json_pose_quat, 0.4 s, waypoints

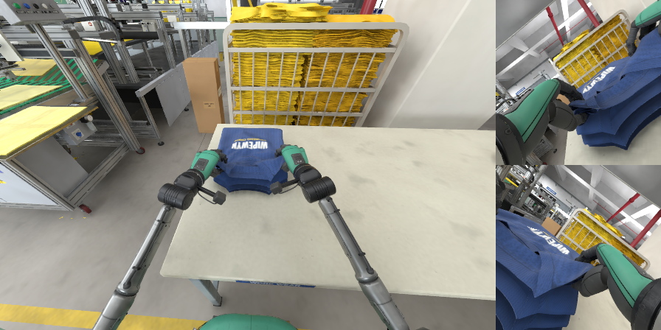R 614 -92 885, 64 17 -75, 73 18 66, 17, tips 15 30 124, 25 62 126, 6 63 125, -10 41 62, -22 40 56. L 573 124 888, 64 -18 -75, -73 19 -66, 18, tips 15 -30 124, 25 -63 126, 7 -64 125, -10 -41 62, -21 -39 56. Base. Head 3 36. Camera 145 4 1295, 73 4 -68, 5 -100 -1
{"right": {"position": [0.614, -0.092, 0.885], "rotation": [0.216, 0.574, 0.738, 0.282], "gripper": 0.017, "thumb": [0.015, 0.030, 0.124], "index": [0.025, 0.062, 0.126], "middle": [0.006, 0.063, 0.125], "ring": [-0.010, 0.041, 0.062], "little": [-0.022, 0.040, 0.056]}, "left": {"position": [0.573, 0.124, 0.888], "rotation": [0.211, -0.572, 0.741, -0.283], "gripper": 0.018, "thumb": [0.015, -0.030, 0.124], "index": [0.025, -0.063, 0.126], "middle": [0.007, -0.064, 0.125], "ring": [-0.010, -0.041, 0.062], "little": [-0.021, -0.039, 0.056]}, "base": [0.000, 0.000, 0.000], "head": [0.050, 0.620]}

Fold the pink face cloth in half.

{"right": {"position": [0.614, -0.091, 0.892], "rotation": [0.216, 0.573, 0.738, 0.282], "gripper": 0.036, "thumb": [0.015, 0.021, 0.124], "index": [0.024, 0.072, 0.125], "middle": [0.006, 0.072, 0.125], "ring": [-0.010, 0.040, 0.065], "little": [-0.022, 0.040, 0.058]}, "left": {"position": [0.573, 0.124, 0.894], "gripper": 0.035, "thumb": [0.015, -0.022, 0.124], "index": [0.024, -0.071, 0.126], "middle": [0.006, -0.072, 0.125], "ring": [-0.010, -0.041, 0.065], "little": [-0.021, -0.039, 0.059]}}
